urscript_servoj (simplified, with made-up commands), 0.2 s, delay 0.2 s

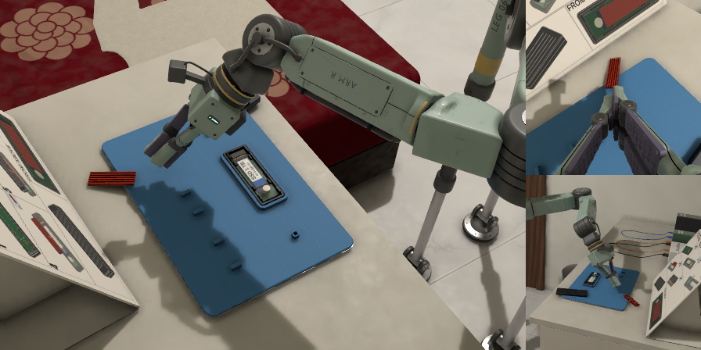R joints -38 100 91 120 120 64 -51, 767 -225 814, 61 -27 -74, -59 -78 -20, 0. Torso joints 548. Camera 1119 429 1628, -42 -50 -76, -79 61 3
servoj([-0.6650, 1.7527, 1.5926, 2.0887, 2.1008, 1.1113, -0.8870])
rq_move(255)
set_torso([0.548])

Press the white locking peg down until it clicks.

servoj([-0.7052, 1.8380, 1.5731, 2.0774, 1.8389, 1.1300, -0.5632])
rq_move(254)
